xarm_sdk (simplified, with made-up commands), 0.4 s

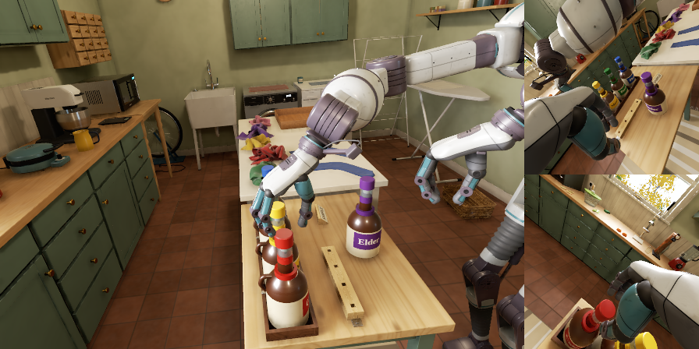R 869 228 269, 1 0 -100, 98 17 1, 56, tips 21 20 153, 33 95 154, 9 96 154. L 521 251 318, 0 0 -100, -87 50 0, 23, tips 21 -36 153, 34 -79 154, 9 -80 154. Camera 925 804 664, -2 -91 -42, -100 6 -8
right.set_servo_cartesian([869.0, 227.7, 268.6, 179.3, 0.1, 100.0])
right.set_gripper_position(398)
right.move_thumb(21.4, 19.7, 152.9)
right.move_index(33.4, 95.3, 154.2)
right.move_middle(8.7, 96.2, 154.0)
left.set_servo_cartesian([520.6, 250.9, 318.0, 180.0, 0.0, -120.0])
left.set_gripper_position(164)
left.move_thumb(21.2, -36.2, 153.4)
left.move_index(34.1, -79.4, 154.5)
left.move_middle(9.1, -79.8, 154.5)

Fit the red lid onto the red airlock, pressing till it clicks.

right.set_servo_cartesian([794.6, 218.4, 311.7, 179.6, 0.1, 100.0])
right.set_gripper_position(392)
right.move_thumb(21.4, 20.7, 152.9)
right.move_index(33.3, 95.9, 154.0)
right.move_middle(8.9, 95.7, 154.0)
left.set_servo_cartesian([520.1, 250.5, 317.3, 179.9, 0.0, -120.0])
left.set_gripper_position(165)
left.move_thumb(21.2, -35.8, 152.6)
left.move_index(34.1, -79.3, 154.5)
left.move_middle(9.1, -79.7, 154.5)
